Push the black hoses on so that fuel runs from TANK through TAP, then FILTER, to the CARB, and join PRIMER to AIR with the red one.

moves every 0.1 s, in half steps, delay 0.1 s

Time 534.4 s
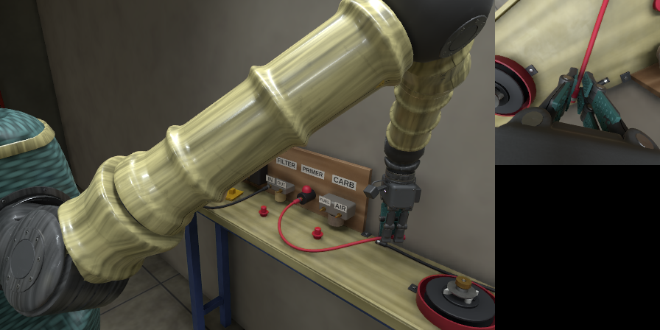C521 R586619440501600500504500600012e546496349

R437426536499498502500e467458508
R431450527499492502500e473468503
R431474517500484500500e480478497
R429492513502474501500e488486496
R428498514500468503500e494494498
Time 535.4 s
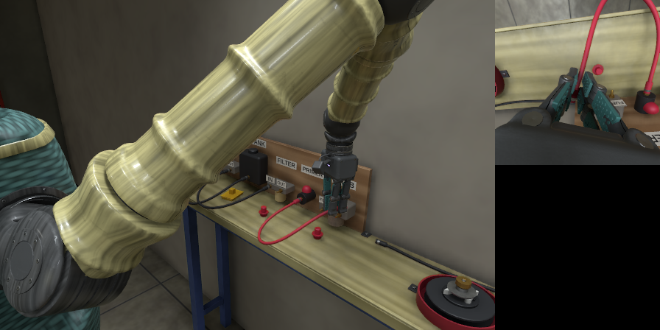C521 R555611455501600499463501593012e538486355

R488546513500464500500
R489538512500464500500
R491530509502468501500e521530505
R495520504502476501500e518524499
R496514502500484500500e512514501
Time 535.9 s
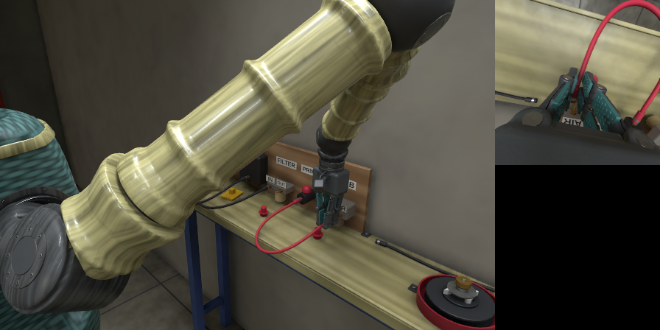C521 R552622458500600500435500576012e544494361

R496506502500492500500
hold
hold
hold
R501500508
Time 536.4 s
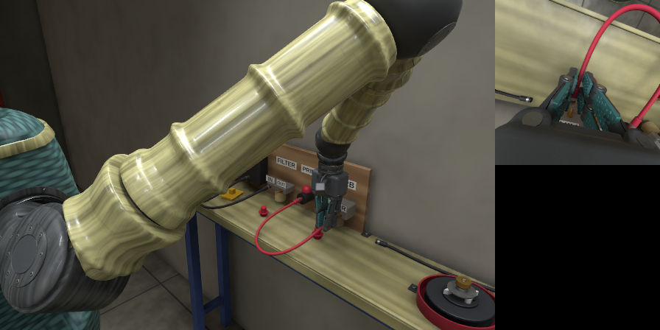C521 R552624458500600500431500573012e545496361

R505498516
R509498519
R510500517
R511500515
R512498514
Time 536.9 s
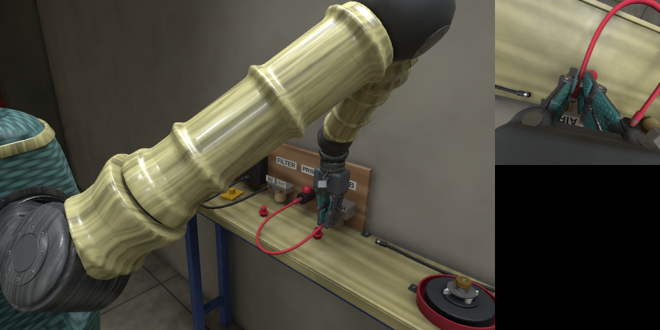C521 R554624463500600500431500573012e546497365

R513498512
R514500515
R515500516502500497500
R519500519504500495500
R524500522506500495500e502506504
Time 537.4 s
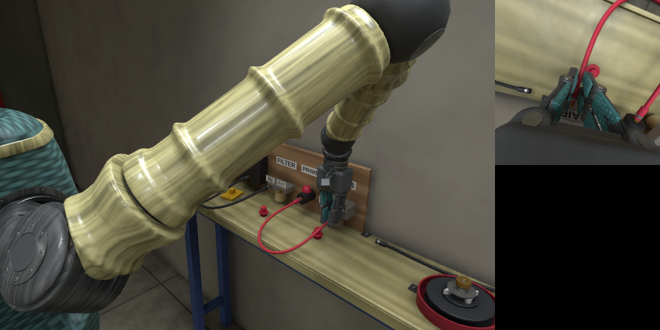C521 R556624465500600499432500573012e546498367

R522500521e503506502
R522498521e502504504
Re500500503
R514500515
R507498508505498496500
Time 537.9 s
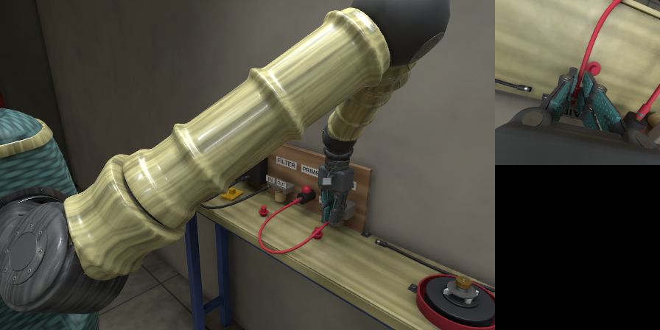C521 R557624465500600499432500573012e546499367

R502498504502498497500
R497498500501500498500
R497498500
hold
hold
R497498500500498500514
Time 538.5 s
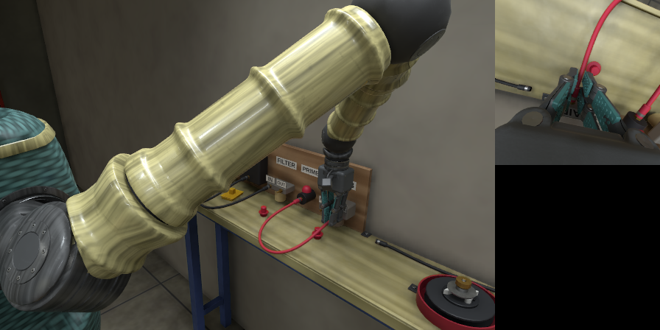C521 R557624465500600500432500573012e546498367

hold
hold
hold
R495492496
R490478493
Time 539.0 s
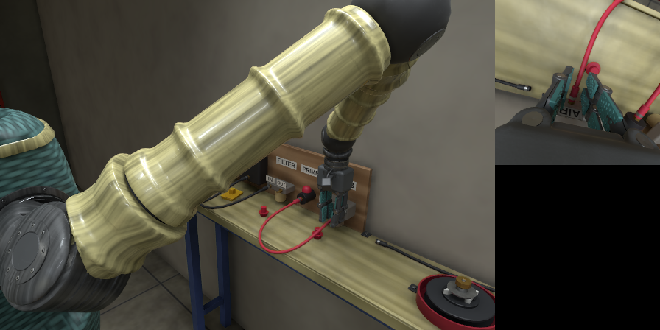C521 R557623465500600500431500573026e546498367

R487468488500498500500e494488474
R482466484500492500500e496490468
R485470479498482499500e498490466
R493472475498472499500e502494464
R508482476498466499500e509506464
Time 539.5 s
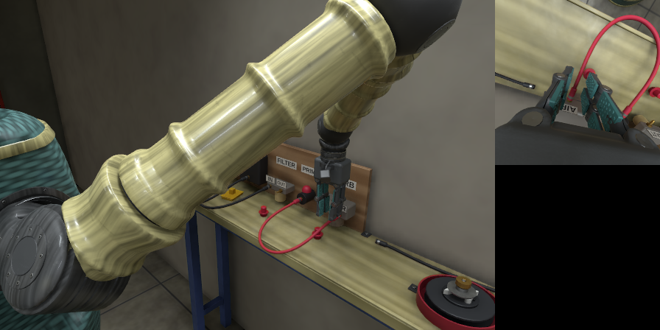C521 R553615460501600499425501566026e545495360

R529498481498464496500e516518472
R541510488498464496500
R544514490498464499500
R543516492498462499500
R543516492498462496500
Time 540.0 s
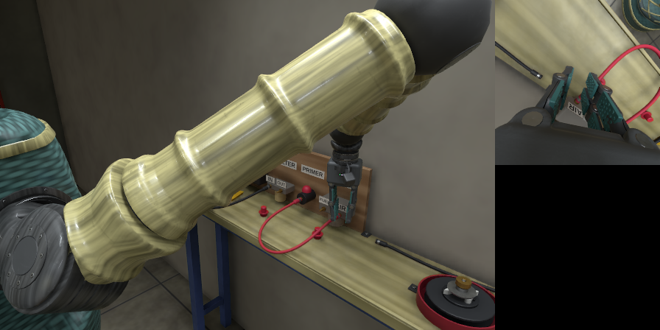C521 R564617456503600499405503532026e550501352

R542518493499464494500e518528489
R544516495501464496500
R545518493500462497500
R542518493500462497500
R541516495501464496500
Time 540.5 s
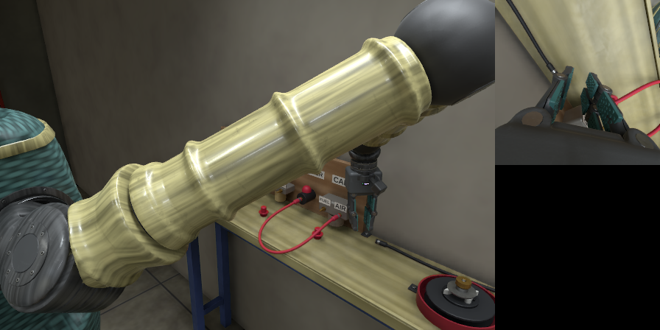C521 R575621454506600500400506501026e554508349

R539514494501464496500e515528483
R536514494501462496500e516530482
R535514496501462496500
R531512495502464497500
R527510497502464497500
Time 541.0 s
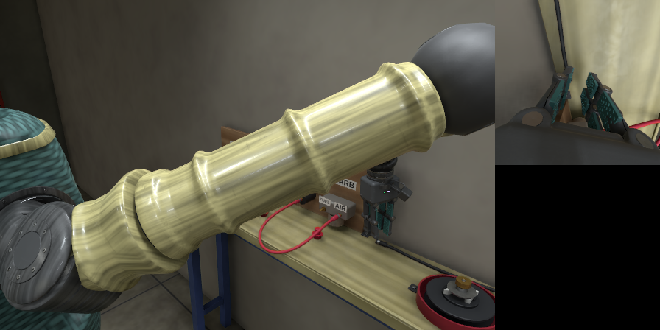C521 R585626453509600503406509466026e558515345

R524508498502462497500
R521506498502462497500e510524480
R517506497502464497500e510524480
R512504497502464497500e507520483
R508504499502470497500e506516485
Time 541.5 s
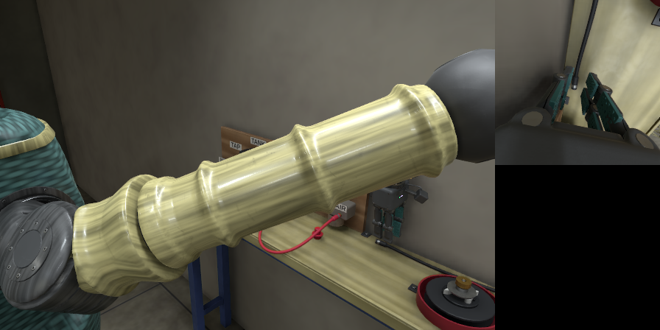C521 R591628452509599508424513436026e560521341

R506502499501478498500
R503500500501488498500
hold
hold
R502506501500500500500
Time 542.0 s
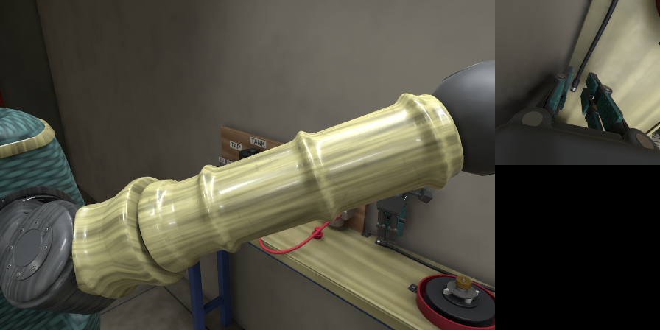C521 R593628452510599511434514426026e561524338

R504516501
R504528501
R503536502500498500500
R502532504
R502522504500500500500e504512508
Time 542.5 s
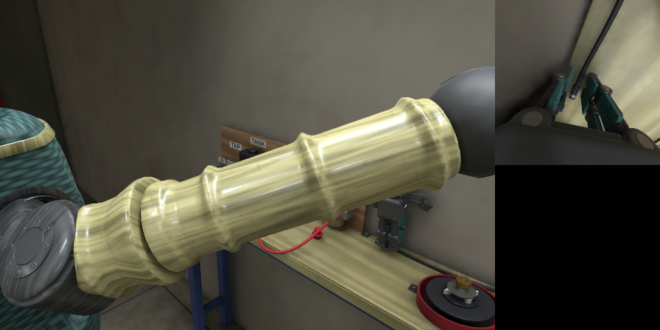C521 R594635452509599511435514425026e562525340

R500512500e503510502
hold
R498504499500500500475
hold
hold
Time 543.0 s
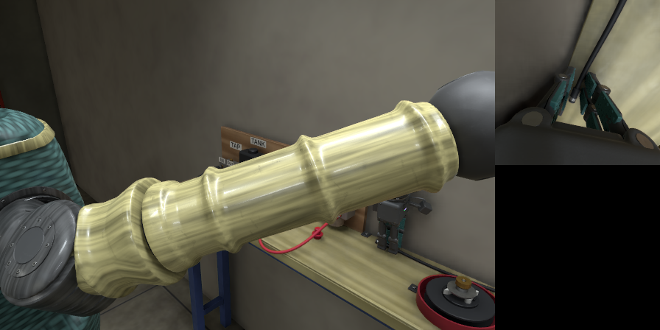C521 R594637452509599510435514425012e563527342

hold
R496494499
R491480496
R476464492500504500500
R455454487500510500500
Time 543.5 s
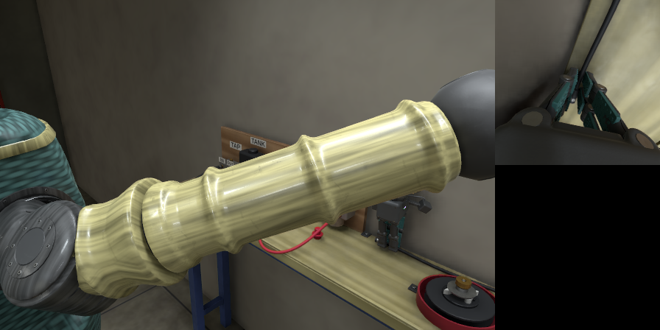C521 R593635451509599511435514426012e562526340

R439452482497518500500e487472471
R430454481496526502500
R426458483498534503500
R423458486498538503500
R420462498498538503500e481458509
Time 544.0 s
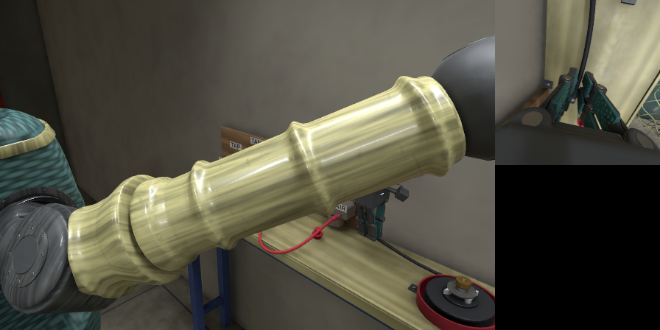C521 R575623447510599508419513443012e558518334

R419470513496538505500e480458530
R425480532496538505500e480456555
R430490548498538503500e481460573
R433494558499538504500
R435498562499536504500
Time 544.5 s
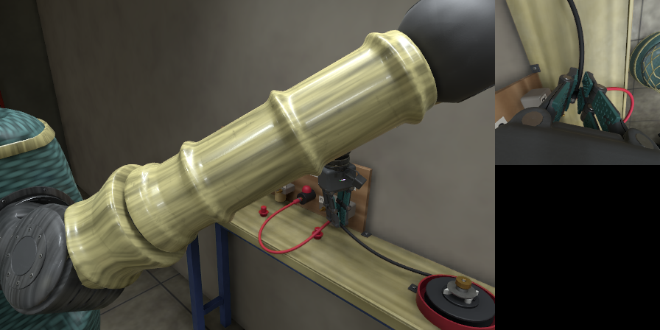C521 R553617456509600502403509478012e551504349

R438498564500536503500e475472586
R440498565500538503500e476478581
R440500562502538504500e474480580
R440500562502536504500e470480579
R440498562502536504500e466482577
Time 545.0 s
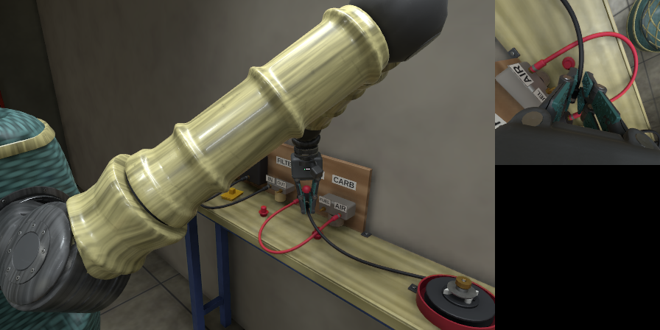C521 R538617472506600499401506510012e545498368

R438498564500538503500e465486576
R440500562500538503500
R441504564502536504500
R445508559502536504500
R450512552503538502500e468496561
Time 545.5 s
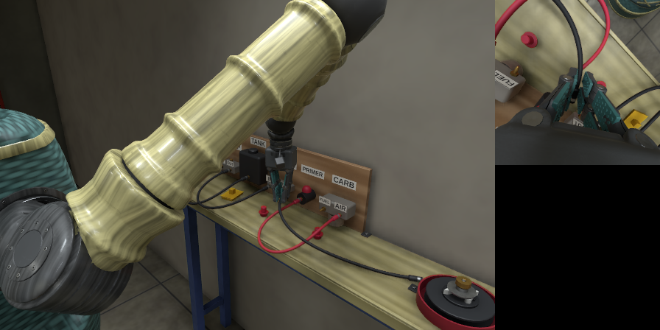C521 R522617489503600498410503544012e535493389

R459516542503538502500
R469522532503536502500
R479520522503530502500
R487516515502522501500
R494510508502512501500
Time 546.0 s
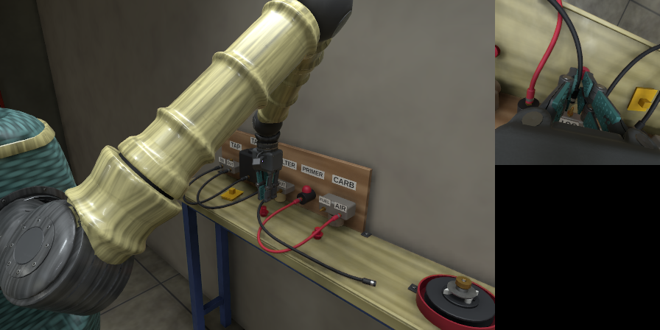C521 R513622499501600500429501570012e527493403

R498504503
hold
hold
hold
R501500506
R503498512
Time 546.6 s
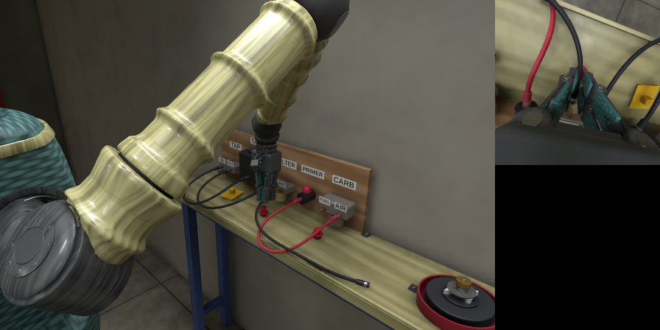C521 R513623499500600500431500573012e526493405

R507498515
R509498514e505512506
R511500515e506512505
R514500515e505510506
R513500512e504508505
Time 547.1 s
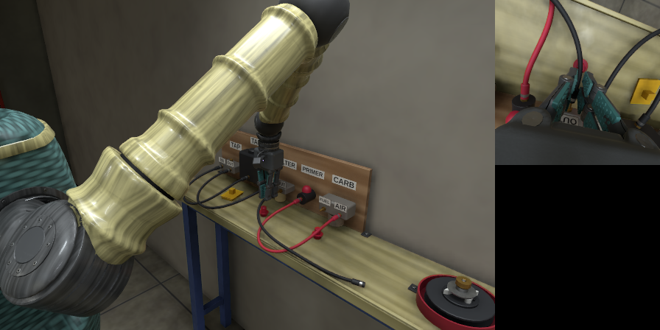C521 R515623503500600500431500573012e527495406

R513498512e504508505
R517500517502500497500
R520500520505500496500
R521500523
R522500524506500495500
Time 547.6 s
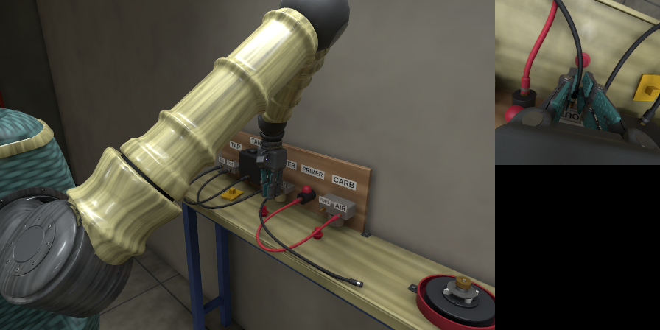C521 R517623505500600499431500573012e528497408

R522500524
hold
R512500514505500496500
R507500508504500498500
R500500503
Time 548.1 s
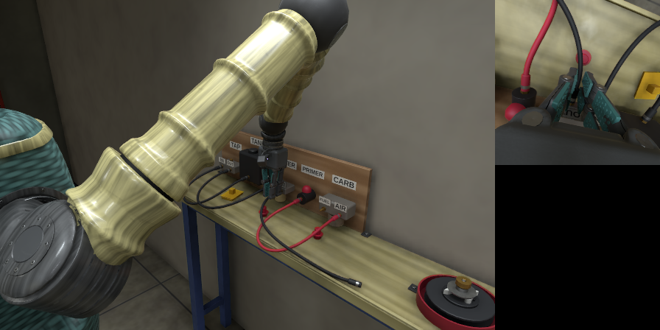C521 R518623506500600499432501573012e527497408

R497500498503500500500
hold
hold
R496498499500500500514
hold
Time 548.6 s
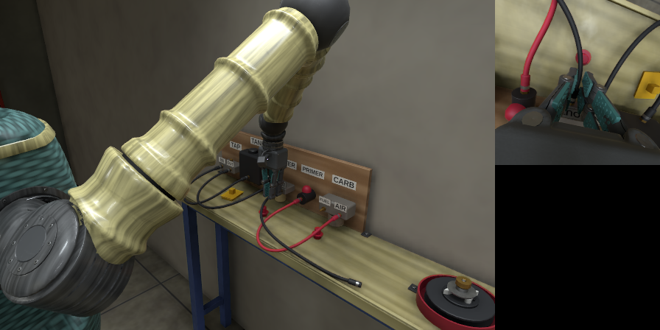C521 R518623506500600500432500573012e527496408

hold
hold
R498492496
R491478491e501490486
R483462480500502500500e496476475
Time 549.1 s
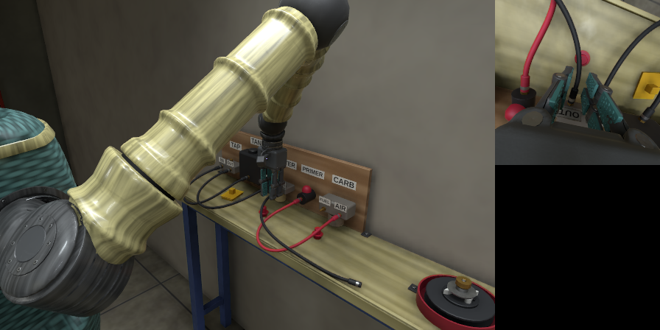C521 R517622505500600500432500573026e527496407

R473450463500508500500e488460462
R484456444500518500500e489454447
R509478423498528499500e498460439
R531500414499534502500
R542512415499538502500
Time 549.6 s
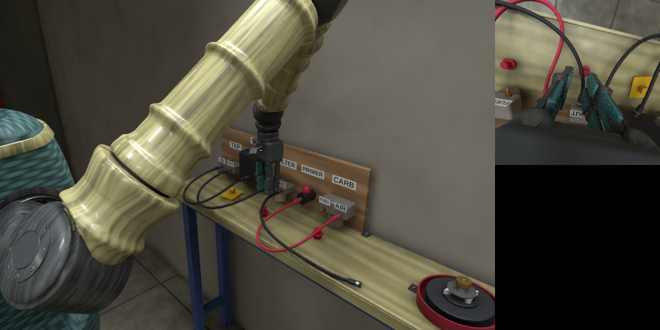C521 R514613493501600500442500581026e525486395

R546516417498538499500e506480445
R546518417498536499500
R548518417500538500500
R550518418500538500500
R547518418498536499500e504488451
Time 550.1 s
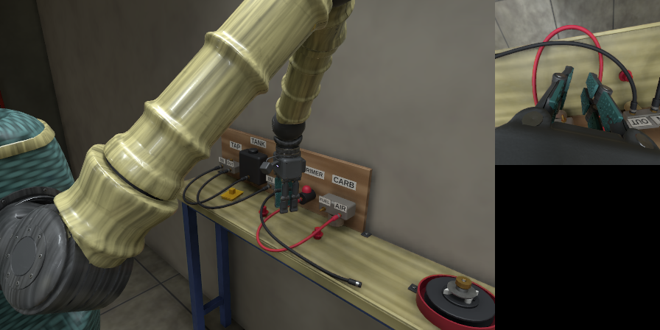C521 R527617470500600501474499596026e527480379

R544518419497536500500
R547518418497538500500
R548518417498538499500e498488459
R547518418498536499500e499490457
R547518418498536499500e499492460
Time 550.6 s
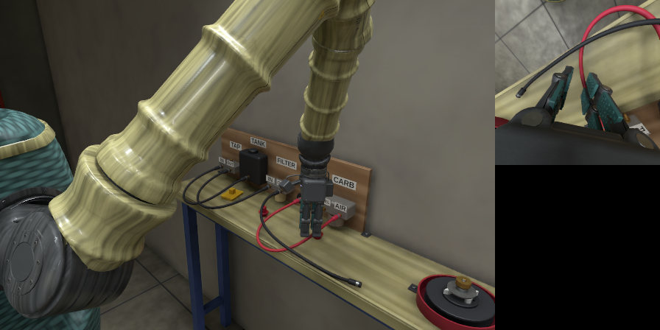C521 R540623447500600500509500600026e528477365

R545518421498538499500e496492465
R541516426498538499500e494490471
R537512435498536499500e494492478
R530510448498536499500e494490488
R522510459498530499500
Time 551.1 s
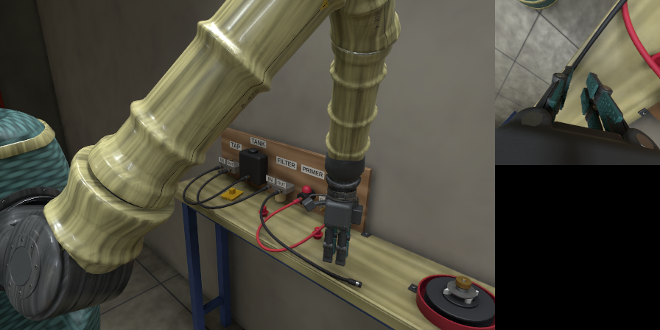C521 R552627426500600500543500590026e527475355

R514506473498522499500
R508502486500512500500
R504500495500504500500
hold
hold
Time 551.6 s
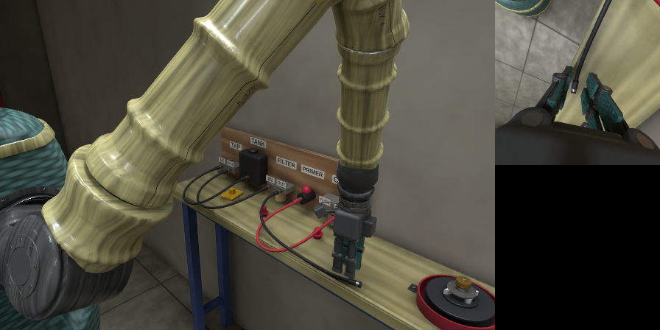C521 R556629419500600500559500581026e527474354

R497498500
hold
hold
hold
hold
R498508499500492500497
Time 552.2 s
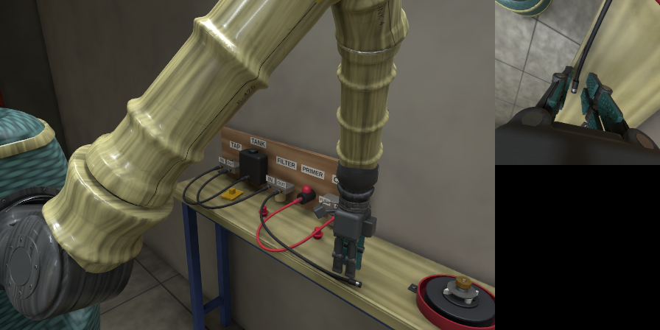C521 R556629419500600500558500581026e527474354

R500520497500486500500
R501528498500490500500
R500528500
R497522500
R497514500e506508509
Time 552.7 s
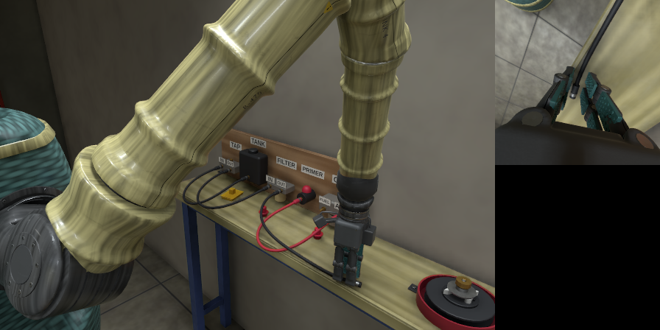C521 R556635419500600500553500585023e529477357

Re504504501
R500502500
hold
R500502500500500500486
hold
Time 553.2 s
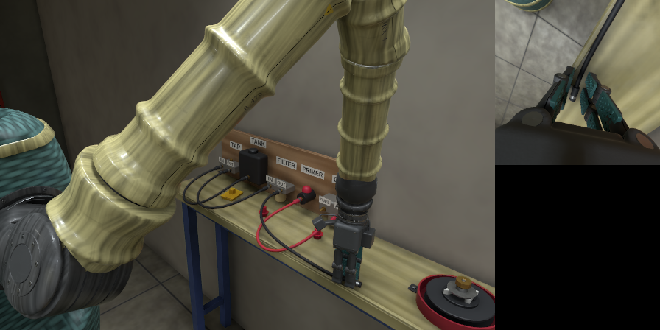C521 R556636419500600500553500585023e530478358

hold
hold
R502502504
R515502516501506498497
R527502527501510498509
R522504521
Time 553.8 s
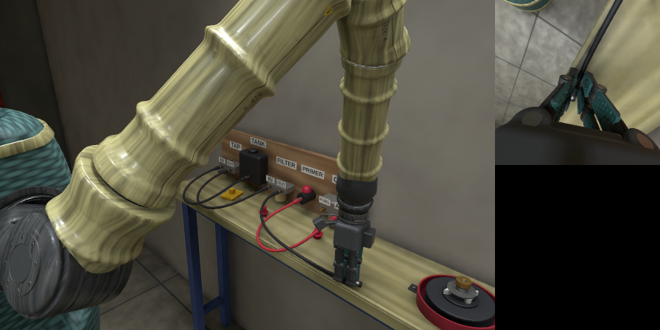C521 R557636420500600500554500584012e530478359

R507504508500502500500
R500504500
R498506499
R500506500
R500504500500500500479
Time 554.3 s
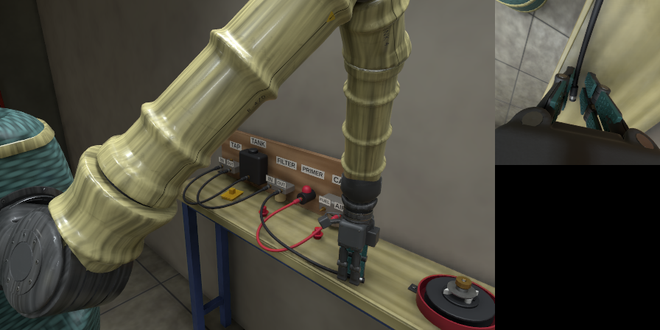C521 R560637422500600500557500582021e532480361

hold
hold
hold
hold
hold
R499488502e499498484
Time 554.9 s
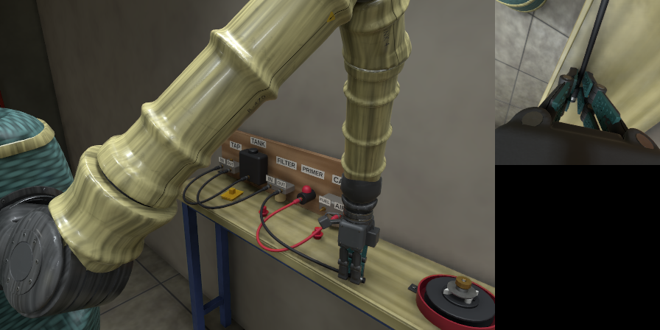C521 R560638423500600500557500582012e532480362

R497470500500498500500
R496450502500492500500
R492436507500482500500
R490428510500474500500e486482445
R489424512500468500500e488486439
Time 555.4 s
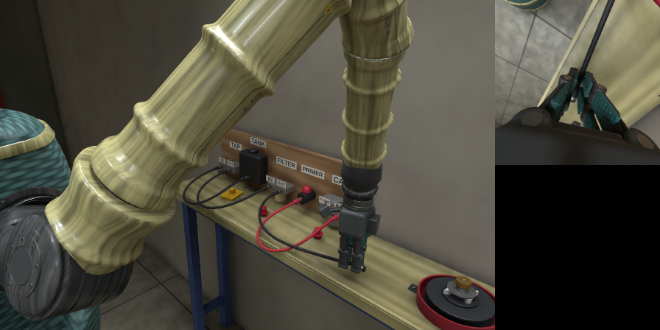C521 R559628423500600500551500586012e529477354

R488422516499464502500e490490446
R487426525499464502500e492494460
R481440543500464500500e497498483
R478456558500464500500e505506506
R477476570500464500500e513512529
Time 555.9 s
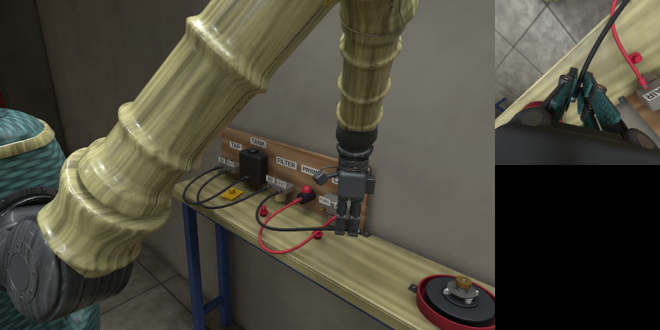C521 R556608430500600500521500598012e526474342

R477490575500464500500e518516543
R476498577500464500500e521520550
R477500580502466501500
R476506577502466501500
R476516574502464501500
